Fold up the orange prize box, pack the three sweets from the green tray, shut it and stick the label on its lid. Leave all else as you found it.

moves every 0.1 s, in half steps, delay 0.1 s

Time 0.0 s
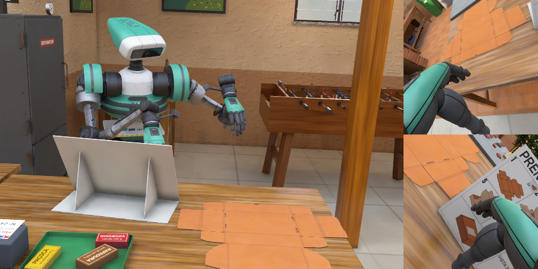C515 R464636647500600501531501405096t515488623i521606624m504606625r487607622l472604602e389629701 L536615707499600501469499595096t515512623i521394624m504394625r487393622l472396602e539618797

hold
E491501
E469502
E438504
E405506
E377508
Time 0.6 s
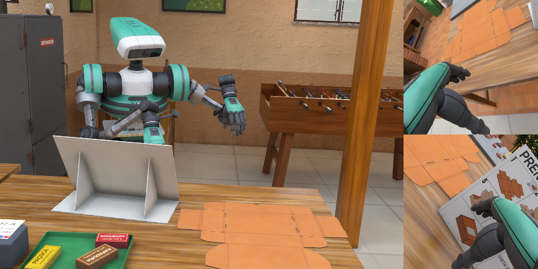C515 R464636647500600501531501405096t515488623i521606624m504606625r487607622l472604602e389629701 L536615707499600501469499595096t515512623i521394624m504394625r487393622l472396602e539618797

E359509
E354509
E360509
E379508
E408506
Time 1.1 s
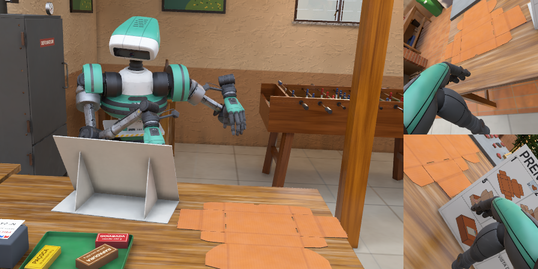C515 R464636647500600501531501405096t515488623i521606624m504606625r487607622l472604602e389629701 L536615707499600501469499595096t515512623i521394624m504394625r487393622l472396602e539618797

E444504
hold
hold
hold
hold
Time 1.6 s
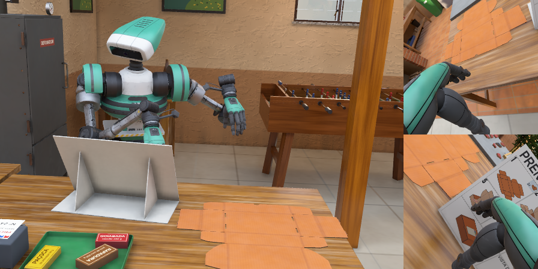C515 R464636647500600501531501405096t515488623i521606624m504606625r487607622l472604602e389629701 L536615707499600501469499595096t515512623i521394624m504394625r487393622l472396602e539618797

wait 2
E501500
E516504
E544512
E578521
E606528
E620532
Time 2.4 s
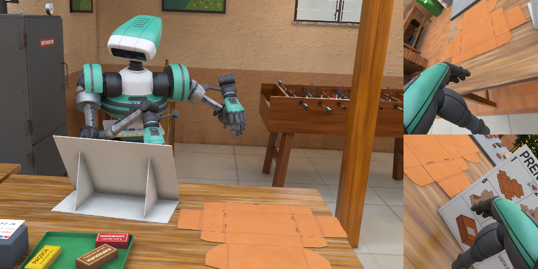C515 R464636647500600501531501405096t515488623i521606624m504606625r487607622l472604602e389629701 L536615707499600501469499595096t515512623i521394624m504394625r487393622l472396602e539618797

E616531
E595526
E561516
hold
hold
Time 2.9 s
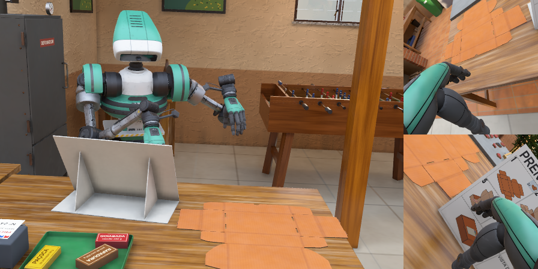C515 R464636647500600501531501405096t515488623i521606624m504606625r487607622l472604602e389629701 L536615707499600501469499595096t515512623i521394624m504394625r487393622l472396602e539618797

hold
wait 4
Li499500500m500505500r500501500
Li497500500m500529496r500518501l500505503
Li496500500m501554477r501548490l503533506
Li495500500m502553460r502563461l507560489
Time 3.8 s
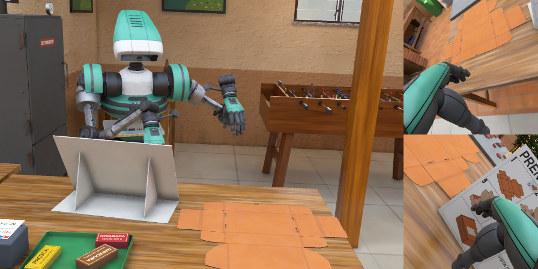C515 R464636647500600501531501405096t515488623i521606624m504606625r487607622l472604602e389629701 L536615707499600501469499595096t515512623i520394624m504403625r488397622l472396603e539618797

Lm502532455r502545449l507558460
Lr501518456l502531454
Lm500501489r501502479l501506469
Lm500501496l501499491
Ll501500498
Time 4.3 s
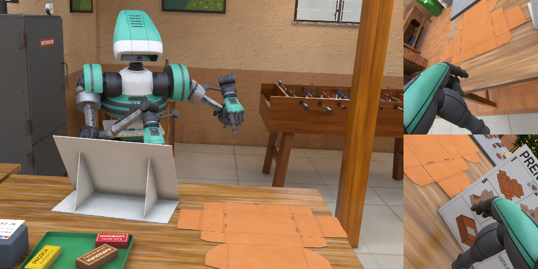C515 R464636647500600501531501405096t515488623i521606624m504606625r487607622l472604602e389629701 L536615707499600501469499595072t515512623i515395624m506456576r490459568l478461564e539618797

Lr500500499l501500498
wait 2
Rm500499500 Ll500500499
Ri498500500m500488501r500494501l500499500
Ri496500500m500457488r500467498l502482507
Ri495500500m502442464r502438474l505451500
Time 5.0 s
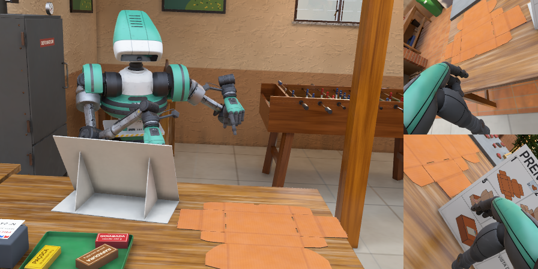C515 R464636647500600501531501405096t515488623i521606624m504603626r487606622l472604602e389629701 L536615707499600501469499595072t515512623i515395624m506457574r490460566l479461560e539618797

Rm502455454r502444453l507437475
Ri498500500m502479465r503468451l505455455
Rl503483458
Rm500498493r500499490l500499479
Rm500500495l501500496
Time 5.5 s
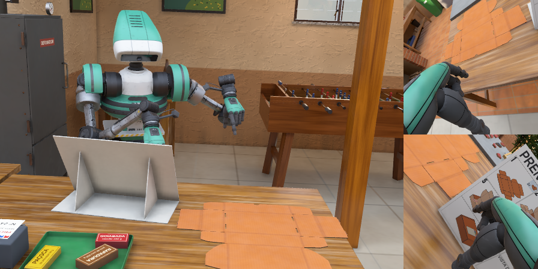C515 R464636647500600501531501405072t515488623i516605624m506544579r490539572l478538567e389629701 L536615707499600501469499595072t515512623i515395624m506457574r490460566l479461560e539618797

Rr501500498l501500498
hold
Rr500500498l500501498
Rt500502500i500499500r500501498l500501499 Lt500497501i500503501
R501504504500492500500t500503501i500497501e487498496 L491512491500506500500
R503510511500482500500t500513503i500488503m500500498r500500497l500500498e470496488 L480526479500516500500t500499500i500505501
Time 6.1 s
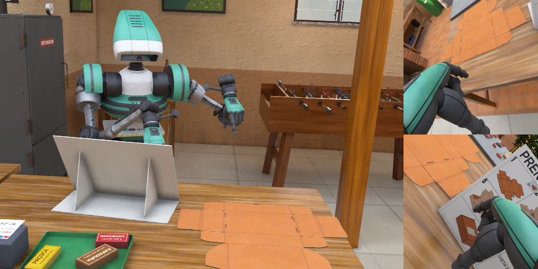C515 R464636647500600501531501405071t515488623i516605624m506544574r490540567l479539560e389629701 L536615707499600501469499595071t515512623i515395624m506457574r490460566l479461560e539618797

R500514513500478500500t500504501i500496501m501500500r500500499l500500499e463494486 L473534474500520500500t500497501i500504501
R500516513500476500500t500502500i499497500l500500501e463494486 L471534472500520500500t500494502i500509502l500500499
R502514513500476500500t500499500i499500500m500500501l500500501e469498492 L473534472498520499500t500497501i500503501
R503514516500476500500t500509502i500490502m500500499r500500499l500500499e477504499 L475534475498520499500t500497501i500503501
R503514516500476500500t500503500i500496500m499500500r500500501l501500500 L473534474500520500500t500487502i500512501m500500498r500500498l500499499
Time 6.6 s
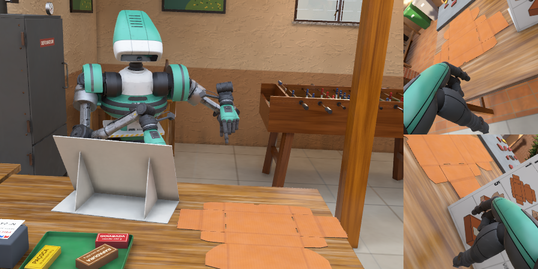C515 R465640650500600500549501413062t515494625i515598625m507544574r490540566l479539560e380628697 L530624701500600501485499599060t515506625i515404626m506457574r490460566l479461559e538620795

R501514515500476500500t500503499 L473534472500520500500t500499499i500501499m500499500r500500501l501500500
R502514513501478498500t500503498m500500501r500500501l500500501 L473534472497520501500t500496499i500499499m500500501r500500501
R500514513501478498500t500502499i500498499 L473534472497520501500t500498498i500497499m500500501r500500501
R501514515500476500500t500503499i500496499 L473534472500520500500t500494496i500502499
R503514516500476500500t500504497i500496498 L473534474500520500500t500497499i500505498
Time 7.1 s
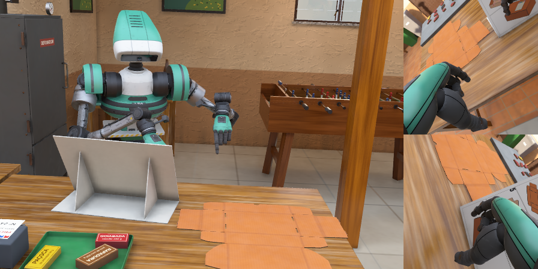C515 R465644654500600500567500426051t515502624i515593626m506544574r490540566l479539560e376630699 L523633693500600500504500600053t515499625i515406626m506456574r490460566l479461559e537622791

R502516513500476500500t500506494i500494493 L473534472498520499500t500496496i500504497
R500516513500476500500t500505493i500495492 L473534472498518499500t500496493i500505492
R502514513500478500500t500503494i500496492 L473534472500518500500i500504492
R501514515500478500500t500505491i500497493 L473534472500520500500t500496492i500504492
R501514515500476500500t500505491i500496492 L473534474498520499500t500495491i500504492
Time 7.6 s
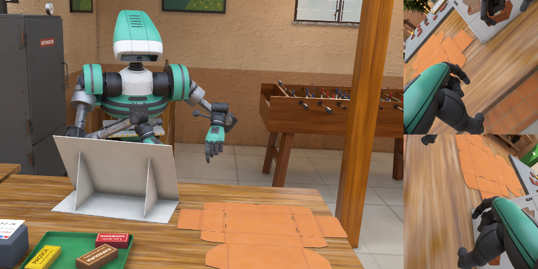C515 R466648658500600500582500443040t515509617i515584617m506544574r490540566l478539560e372631699 L516643685500600501522499597040t516491617i515416618m506456574r490460566l479461559e535626785

R502514513500478500500t500505492i500496493 L475534475498520499500t500494492i500505493
R501508509500486500500t500506499i501494499m500500499r500500498l500500499 L482522484t499495498i500504500
R501504504t500501498i500499498m499500500r499500500l501500500 L494506494499504502500t500491498i501508499m500500497r500500497l500499498
R499500502500498500500t500500499m499500500 Lt500499499i500501499m500500501r500500499l500499500
Rm500500501r500500501 Lt501496498i501504497m500500499r500500499l500500499
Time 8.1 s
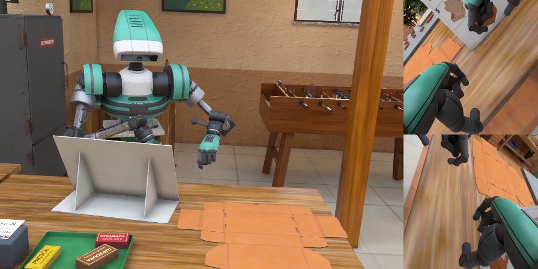C515 R466651661500600500590500456029t516517609i516577610m506544574r490540565l479539559e371632700 L511650680500600500535500594029t515483609i515423612m506456574r490460566l479461559e532628780

R500498500m501500500 Lt501494498i501506497m500500497r500500497l500500498
L500500500t501492498m500500497 B500502499
Lt500505500i500495499m500500502r500500502l500500502 B501507496
Lr500500502l500500502 B501513493
Lr500500502 B502519490
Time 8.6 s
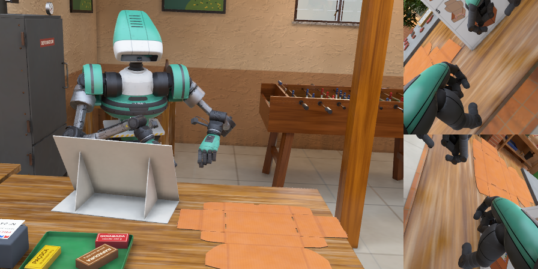C515 R466651661500600500590500456031t516515607i516579608m506544574r490540566l479539560e371631700 L511650680500600500535500593019t516476606i517429608m506457571r490460563l479461557e533628780

Lr500500501l500500501 B502525486
B503530483
Lr500500501 B504535481
B505539478
B505544475
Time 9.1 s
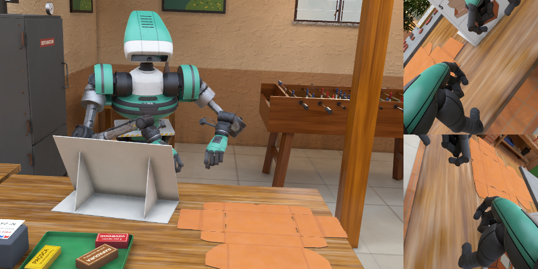C515 R474651661500600500587500451031t516515607i516579608m507544574r490540566l479539560e381631706 L519650678500600500541500591030t516484607i516422608m506456574r490460566l478461559e547628777

B505548473
B506552471
B506556469
B507559467
B507561466
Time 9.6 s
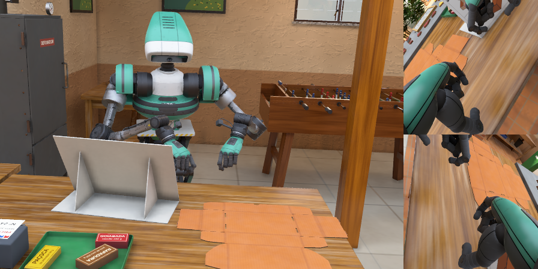C515 R488651661500600500582500442031t516515607i516579608m507544574r490540566l479539560e400631715 L535650673500600500550500587030t516484607i516422608m506456574r490460566l478461559e573628768

B508563465
B508564464
B508565463
B508566463
B508566464
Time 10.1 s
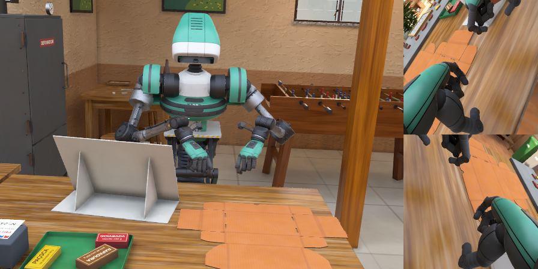C515 R505651659500600500573500432031t516515607i516579608m507544574r490540566l479539560e426631724 L553650664500600500561500579030t516484607i516422608m506456574r490460566l478461559e604628754

B508565464
B507564464
B507563465
B507560466
B507557468
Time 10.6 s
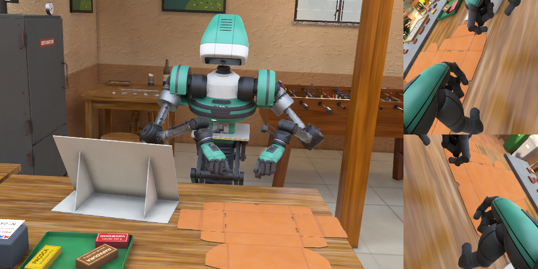C515 R523651654500600500563500423031t516515607i516579608m507544574r490540566l479539560e453631730 L571650653500600500572500570030t516484607i516422608m506456574r490460566l478461559e633628735

B506555470
B506551472
B505547473
B505543476
B504538479
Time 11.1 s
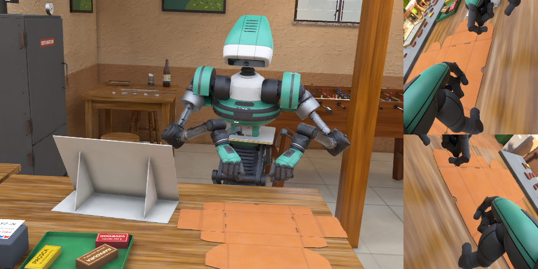C515 R537651649499600500554500416031t516515607i516579608m507544574r490540566l479539560e476631732 L585650642500600500579500561030t516484607i516422608m506456574r490460566l478461559e655628716

B504533482
B503528484
B502523487
B501517490
B501511494
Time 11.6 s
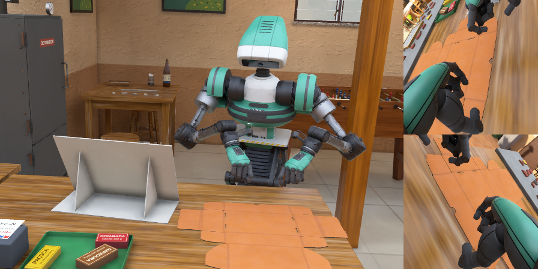C515 R544651644499600500548500412031t516515607i516579608m507544574r490540566l479539560e489631732 L592650634500600500583500556030t516484607i516422608m506456574r490460566l478461559e667628704

B501505497
hold
hold
hold
hold
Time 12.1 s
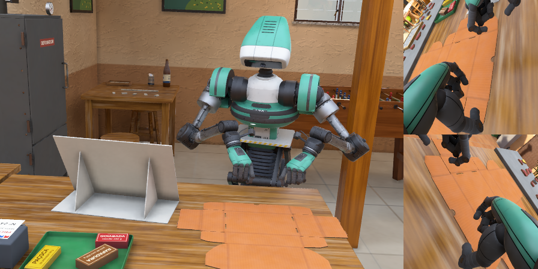C515 R545651644500600500547500412031t516515607i516579608m507544574r490540566l479539560e491631731 L593650633500600500584500555030t516484607i516422608m506456574r490460566l478461559e669628701

hold
hold
hold
R497516457 L497516457
R495534413 L495532411
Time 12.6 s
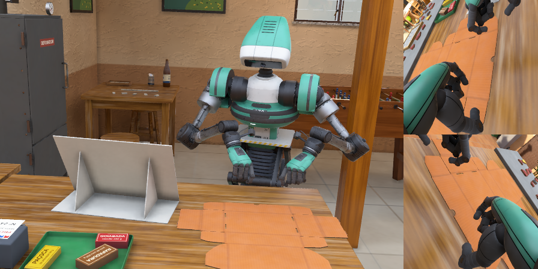C515 R545651643500600500547500412031t516515607i516579608m507544574r490540566l479539560e491631731 L593651632500600500584500555030t516484607i516422608m506456574r490460566l478461559e669628701

R494542397 L492540391500502500500
R494544397 L493544393
R496552409 L493550406497502499500
R495560426497502499500 L494558422
R497558457 L495558453
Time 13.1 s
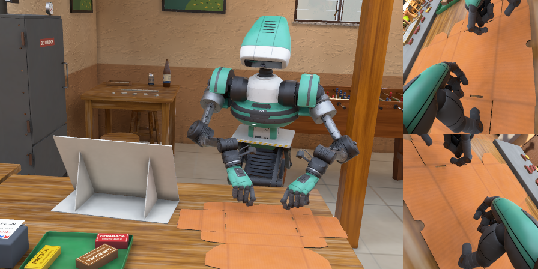C515 R544664617500600501547501412031t516515607i516579608m507544574r490540566l479539560e503624717 L591663605500600501584500554030t516484607i516422608m506456574r490460566l478461559e654628689

R499548484 L498548482
R499528498 L501528497
hold
Lt500501500
Li499500500
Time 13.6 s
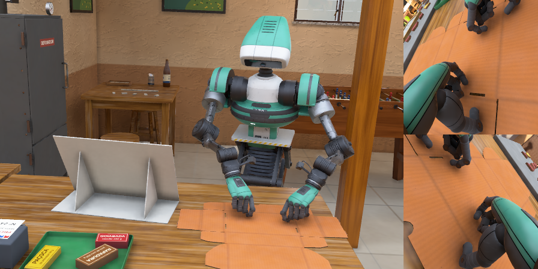C515 R544670613500600500547500412030t515516607i516579607m507544574r490540566l479539560e509621714 L591670602500600499584501554030t516484607i516422608m506456574r490460566l478461559e649628687

R498518501t501499500 L501510502
R501514508t502499500 L502508508
R504510518 L507508515
R509510533500502500500 L511508528502502499500t502502501
R513510548t503497501 L516508543
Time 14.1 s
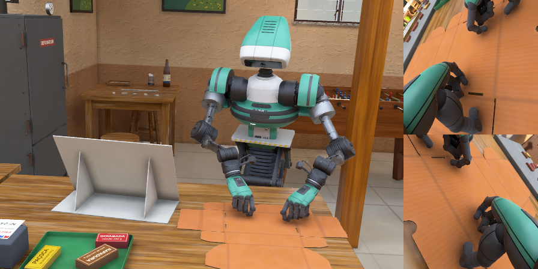C515 R544670615500600499546499411029t515517607i516579607m507544574r490540566l479539560e508623716 L592671603500600499584501554029t515483607i516421608m506456574r490460566l478461559e650628688

R518510562502504499500 L518508557502504499500t502503501
R521510571502504499500i500499501 L521508565
R523510579502504499500t503496501 L523508570503504501500t502504500i500501500
R523510583502504499500 L526510576503504501500
R525510584502504499500 L525510578502504499500t503504500
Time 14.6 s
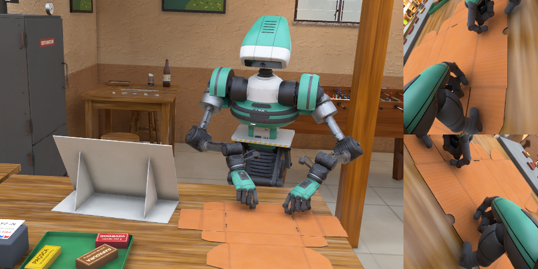C515 R550670632500600499543499410030t517516607i516578608m507544574r490540566l479539560e501633727 L596670619500600499586501551029t515483607i516422608m506456574r490460566l478461559e662631698

R525510584503504501500t499500500i500499500e479528553 L525510578502504499500
R525508584503504501500t498501499e481524550 L525510578503504501500t503505500
R525508584504504501500t498502499 L525510576503506501500
R523508579504504501500 L523510572
R518508570503504501500 L521510565503504501500
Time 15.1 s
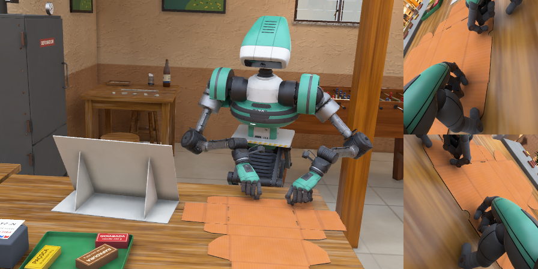C515 R556670654501600499539499408031t516515607i516578607m507544574r490540566l479539560e496641741 L602670638500600499588501547030t516484607i516422608m506456574r490460566l478461559e676629711

R517508560 L520510556
R514508550504502501500i500499501 L517510547502502499500
R510506537504502501500 L511510534
R504502524 L509504520503502501500
R487474511503494501500 L519476507503504501500t502504500e513486508
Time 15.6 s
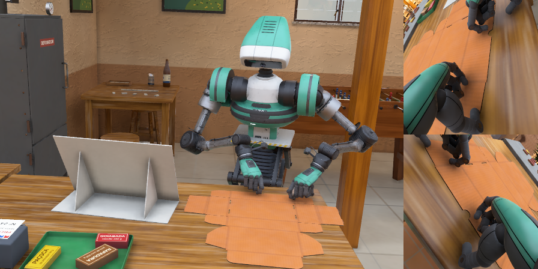C515 R560670667501600499537499407031t516516607i516579607m507544574r490540566l479539560e495644750 L606670650500600499589500545031t516485607i516422608m506456574r490460566l478461559e685624720

R466448500503488501500i500498501 L534446493501506502500
R440454490500478500500i500499500 L558452477499512503500t499499500
R417482485499470498500i500501500 L582480467499518503500t498497499
R406496482499466498500 L592496460501522504500e508488504
R403498481497466499500 L594500459501522504500
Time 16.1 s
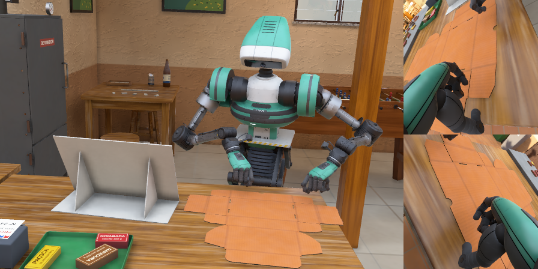C515 R545663665501600499554499416030t516516607i516578608m507544574r490540566l479539560e485639751 L621661645498600499594503535032t517486607i516422608m506456574r490460566l478461559e690617722

R403498481497466497500 L594498459499522504500
R406498482499466496500 L586498462499520503500
R406496482499466498500 L553498476498512501500
R406496482497466499500 L518500492
R407498484497466499500
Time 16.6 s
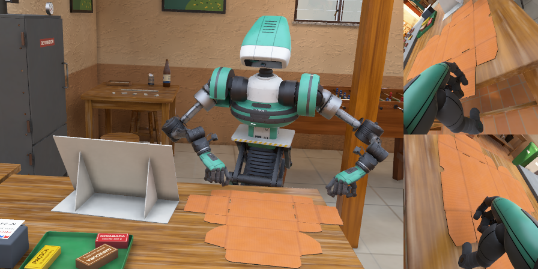C515 R519662660504600498578496437030t516516607i516579608m507544574r490540566l479539560e473629753 L640661636493600498598507520030t516485607i516422608m506456574r490460566l478461559e690616719

R413498486499468498500
R446498490499478498500
hold
hold
hold
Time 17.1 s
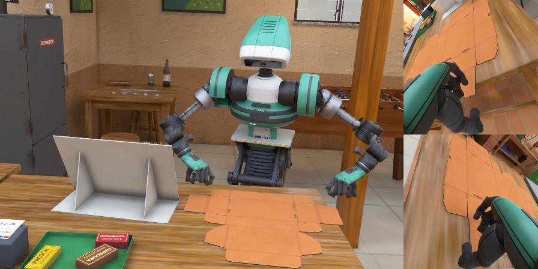C515 R505661657506600497588493453030t516516607i516579608m507544574r490540566l479539560e470625749 L640661636494600498598506520030t516485607i516422608m506456574r490460566l478461559e690616719

R537502471501514502500 L462500485502496499500
R571504441501528504500 L424500468501490497500
R586504428503532503500 L411502457499486498500
R587502430503532501500 L409502460499486498500
R587500432501532502500 L408498462499488498500
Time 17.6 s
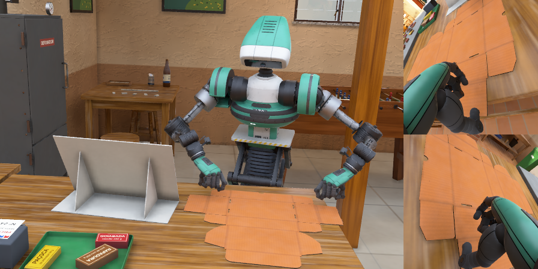C515 R519662645504600499578496437030t516516607i516579608m507544574r490540566l479539560e477626741 L625661630496600499596504528030t516485607i516422608m506456574r490460566l478461559e686617712

R587500432499532503500 L408498462499488498500
R589502429499532503500 L407500461499486498500
R589504429501532504500 L407500461499486498500
R587508430501532504500 L407500461497486499500
R578518437501528502500 L410502462497486499500
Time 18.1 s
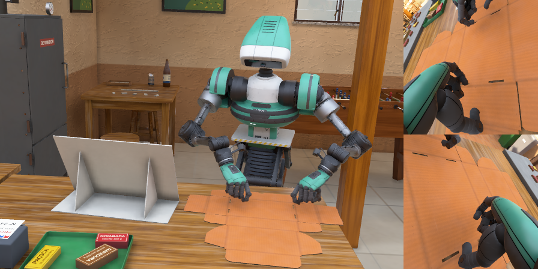C515 R542663627501600500557500418030t516516607i516579608m507544574r490540566l479539560e494626724 L601662619499600500592501539030t516485607i516422608m506456574r490460566l478461559e670624698

R550536461498518501500 L417514466499488498500
R520548485498508501500 L428530473500490500500
R504536499 L455542485
R501512504 L485542499
R507512521 L506530517
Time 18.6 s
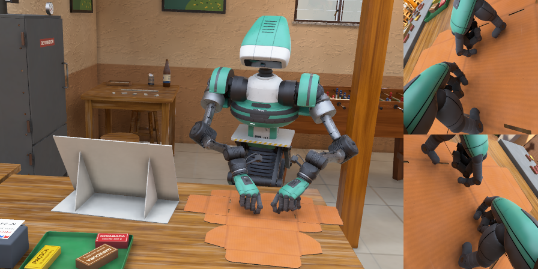C515 R551670619501600500547500412030t516516607i516579607m507544574r490540566l479539560e506625718 L585669612500600500589500546030t516485607i516422608m506456574r490460566l478461559e654628689

R515512539i500499500 L515512535
R518512549t501498501 L520510548
R518512551t502497501 L518510551
R518512551 L520510550t502503501i500499500
R518512551t504496501 L520510550
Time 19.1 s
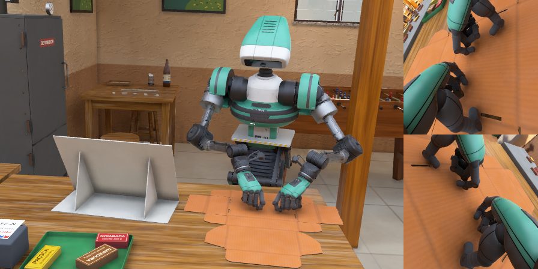C515 R555670629500600499547499412028t514518607i516578607m507544574r490540566l479539560e503630723 L588671622500600499589501546028t514482607i516422607m506456574r490460566l478461559e661630696

R518512551t504495501 L520510550t503504501
R518512551t505495501 L520510550
R518512551t505495501e484518528 L520510550t504505501
R518512549t505495501 L517510547
R510512532t504495500 L512510532t504506500i500501500
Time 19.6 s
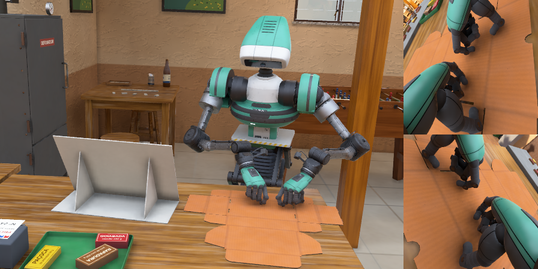C515 R560670642500600499547500412029t515517607i516578607m507544574r490540566l479539560e500635730 L593670634500600499589500546029t515483607i516421607m506456574r490460566l478461559e671629704

R505512515t504494500
Lt503506500
hold
R499506504 L501504502
R490476507500498500500 L493474498
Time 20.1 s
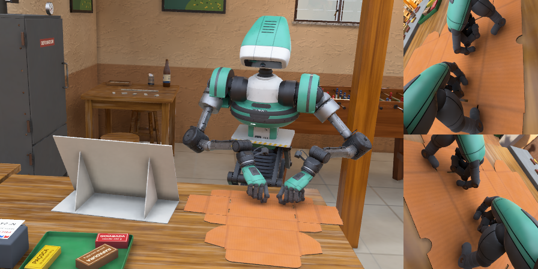C515 R561670644500600500547500412031t516515607i516578607m507544574r490540566l479539560e499636732 L594670637501600499589500546030t516484607i516422607m506456574r490460566l478461559e674628706

R473444509498494501500 L477440488t502504500
R443448512497484499500t499501499 L448442470499502503500t499499499
R416478519499474496500t497503499 L423472456499506503500t498497499
R402498521499470496500t497503499 L409490447498508501500
R400500522499470498500 L408490448498508501500
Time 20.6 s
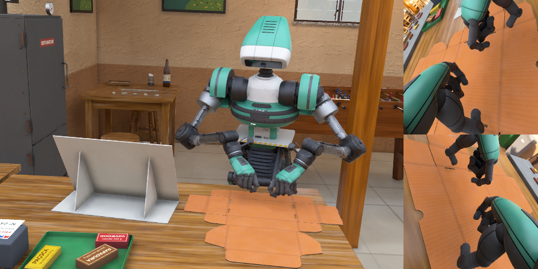C515 R547661648501600499560498420032t517514607i516578607m507544574r490540566l479539560e489633735 L581661629499600500590501544032t517486607i516422607m506456574r490460566l478461559e664629697

R402500523499470498500 L410490449498506501500t499499500
R404500522499470498500 L418490453498506501500
R402500523499472498500 L448494470
R402500523499470498500 L482498489
R402500523497470499500
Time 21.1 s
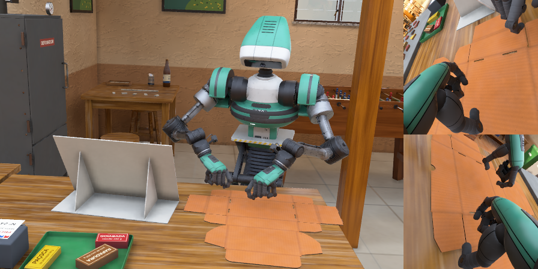C515 R520661654504600498579496439031t516515607i516578607m507544574r490540566l479539560e474627746 L562659618499600500592501539030t515484607i516422607m506456574r490460566l478461559e642627684

R410500521497472499500
R445500513499482498500
R482500504
hold
hold
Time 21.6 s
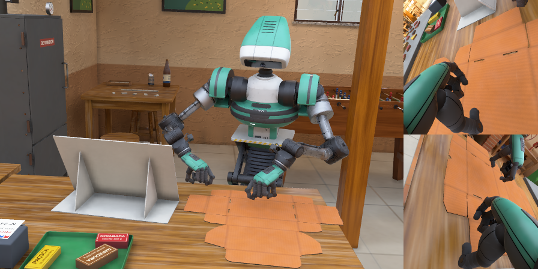C515 R504661657506600497588493453031t516515607i516578607m507544574r490540566l479539560e469624749 L562659618499600499592501539030t515484607i516422607m506456574r490460566l478461559e642628685

hold
hold
Lt501500501i500499502
Lt502504507i500493510m499499511r500501505l501501501
Lt502513515i502483517m499491532r499498527l502503513
Lt498522515i503480514m498463547r496472551l499491538
